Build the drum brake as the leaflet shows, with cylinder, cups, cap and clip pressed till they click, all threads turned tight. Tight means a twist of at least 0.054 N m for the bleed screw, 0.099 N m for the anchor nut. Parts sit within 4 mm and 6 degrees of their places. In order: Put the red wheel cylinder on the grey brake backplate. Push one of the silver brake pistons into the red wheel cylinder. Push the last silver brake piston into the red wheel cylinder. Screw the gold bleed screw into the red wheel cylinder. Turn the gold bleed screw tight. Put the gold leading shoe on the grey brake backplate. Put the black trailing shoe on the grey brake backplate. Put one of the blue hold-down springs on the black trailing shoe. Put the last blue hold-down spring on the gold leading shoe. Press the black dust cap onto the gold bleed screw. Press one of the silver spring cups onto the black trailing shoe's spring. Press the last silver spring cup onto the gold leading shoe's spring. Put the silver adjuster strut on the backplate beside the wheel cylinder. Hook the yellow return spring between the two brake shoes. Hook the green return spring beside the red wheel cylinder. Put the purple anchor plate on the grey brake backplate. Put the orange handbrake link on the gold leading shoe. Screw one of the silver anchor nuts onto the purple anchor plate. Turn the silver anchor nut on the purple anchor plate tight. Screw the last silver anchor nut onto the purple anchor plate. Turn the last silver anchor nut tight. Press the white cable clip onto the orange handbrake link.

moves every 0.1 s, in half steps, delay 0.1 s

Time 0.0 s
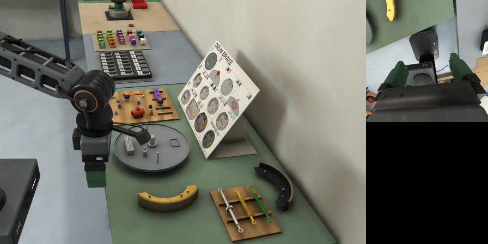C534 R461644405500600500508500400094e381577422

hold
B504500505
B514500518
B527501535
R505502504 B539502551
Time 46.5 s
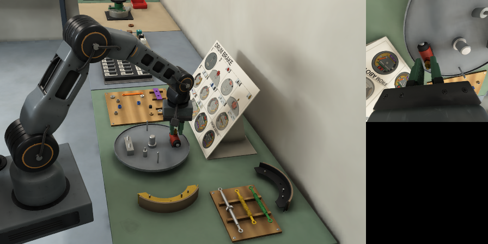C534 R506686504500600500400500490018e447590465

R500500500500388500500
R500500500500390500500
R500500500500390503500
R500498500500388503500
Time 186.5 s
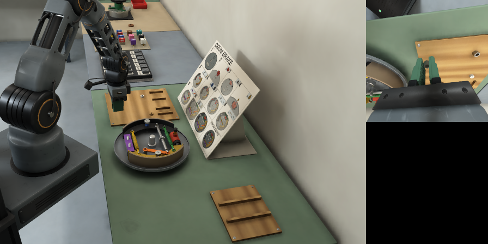C534 R451691543500600501467499594012e431572495

R535472396
R535476396497504500500
R533482395497506500500
R533490395498506499500
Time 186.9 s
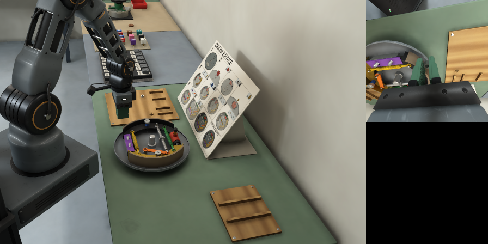C534 R458684521500600501470499595012e432563479

R532498404498504499500
R522512437
R512524471
R504520491
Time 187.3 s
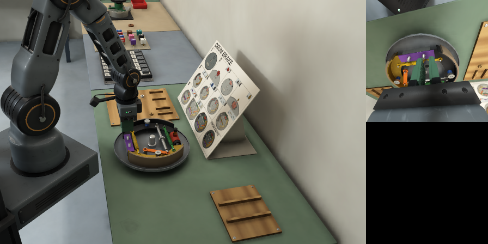C534 R465683499500600501474499596012e433560470

hold
hold
R500500500
hold
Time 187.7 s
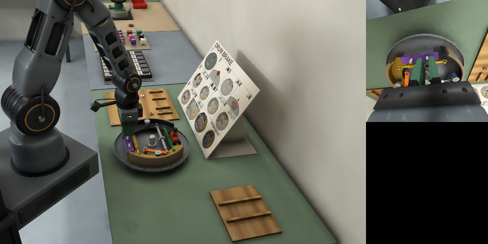C534 R465685498500600500473500596012e435561471

hold
R500506500
R500512500
R500516500
R500516500
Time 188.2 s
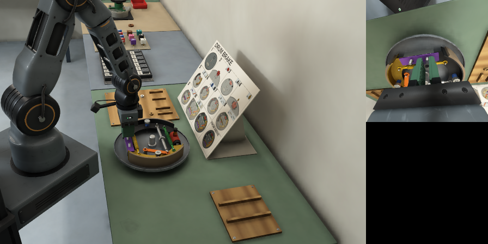C534 R465687498500600500473500596012e436562472

hold
R500502500
hold
hold
R500502500502530501500
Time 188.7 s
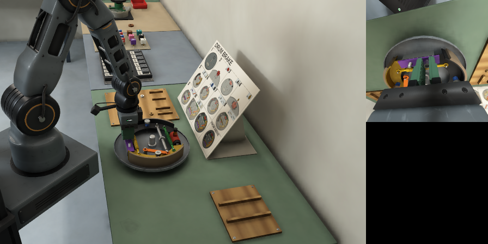C534 R465689498500600500474500596012e438563473

R502502501500564500500
R502500501500588500500
R502500501501602498500
R502500501501608498500
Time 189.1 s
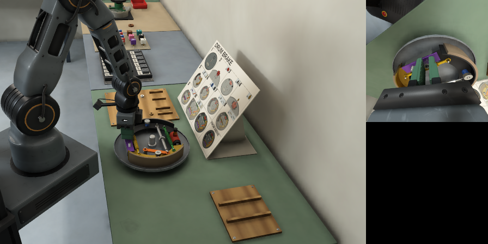C534 R465689498500600500515500599012e438563473

R502500501500610500500
R502500501500610500500
R502500501500610500500
R502500501500610500500
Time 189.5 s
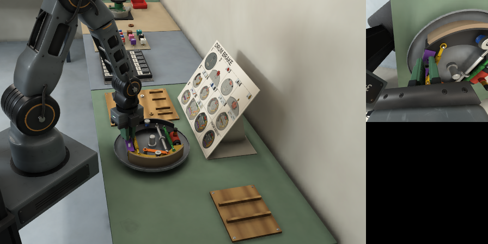C534 R465689498500600500583500555012e438563473

R502500501498610499500
R502500501498610499500
R502500501500608500500
R502500501500608500500
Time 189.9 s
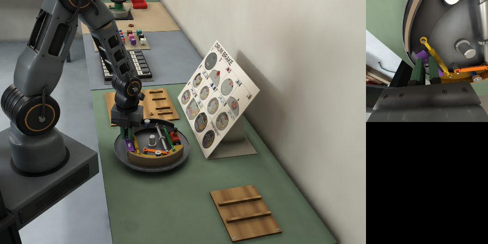C534 R465689498500600499597500474012e438563474

R502500501500610500500
R502500501501610498500
R502500501498608499500
R502500501500610500500
